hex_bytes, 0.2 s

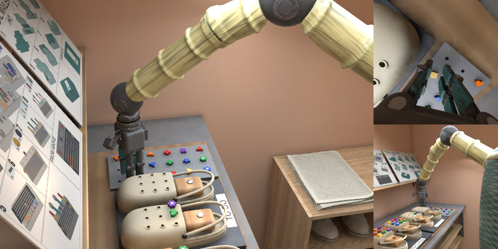R -155 806 1066, 0 100 0, -53 -1 85, 25. Camera 870, 0 52 85, 100 0 0

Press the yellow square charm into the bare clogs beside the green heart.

801801828800800800C6D
